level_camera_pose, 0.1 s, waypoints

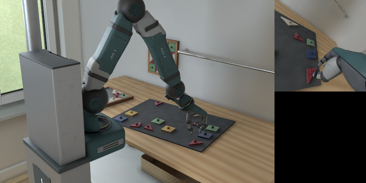R 248 644 1290, 0 100 0, 94 0 33, 13, tips 15 27 124, 15 67 125, 6 43 74. Base. Camera 710, 0 34 94, 100 0 0
R562661572500600500594500533013t500500500i500500500m500500500 B500500500

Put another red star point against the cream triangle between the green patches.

R562662572500600500594500533014 B500500501
